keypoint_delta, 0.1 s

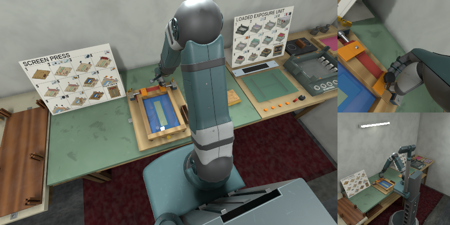R -40 696 599, 10 99 -5, -39 9 92, 23, tips 12 27 124, 25 66 125, 6 64 124. Base. Camera 766, 0 87 50, 100 0 0

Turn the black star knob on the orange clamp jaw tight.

R501500501491501511504499484t508530488i497487496m499487495 B500500500
